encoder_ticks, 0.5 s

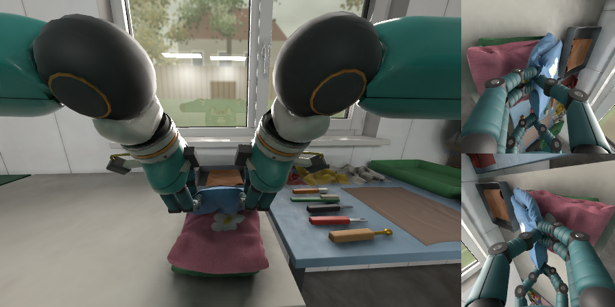R joints 76 43 -70 121 40 -83 -90, 477 -35 932, 59 15 -79, -80 -1 -60, 0, tips 0 -3 141, 12 7 144, -12 7 145. L joints 76 49 -72 123 40 -82 -88, 478 76 929, 60 -10 -79, 80 2 60, 0, tips 0 5 143, 12 -10 145, -12 -9 145. Torso joints 482. Base. Head 0 15. Camera 202 0 1086, 97 0 -26, 0 -100 0
2910,2542,1250,3420,2500,1108,1019,0,0,-3,141,12,7,144,-12,7,145,2909,2606,1232,3453,2503,1110,1044,0,0,5,143,12,-10,145,-12,-9,145,482,0,0,2048,2048,2219

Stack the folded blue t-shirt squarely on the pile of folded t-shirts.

2869,2531,1208,3450,2401,1099,1061,0,0,13,132,12,-7,137,-12,-8,137,2866,2590,1189,3483,2394,1097,1090,0,0,-14,131,12,7,137,-12,6,138,482,0,0,2048,2050,2219
